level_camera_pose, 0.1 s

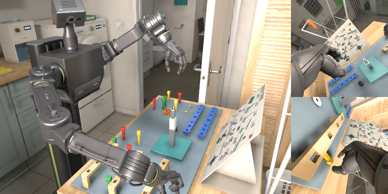R 79 587 516, 39 88 -27, 57 0 82, 18, tips 13 18 105, 13 60 105, 5 37 63, -8 34 55, -18 32 50. L 110 295 877, -1 100 -1, -87 0 49, 31, tips 13 -17 104, 20 -61 105, 5 -61 105, -8 -34 55, -18 -32 50. Base. Camera 1476, -1 43 91, 100 2 0
R520647379539588473557500582018t500500500i500500500m500500500r500500500l500500500 L527574469499600499413500549031t500500500i500500500m500500500r500500500l500500500 B500500500

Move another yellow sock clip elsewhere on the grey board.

Rl500501500 Lm501500500l501500500
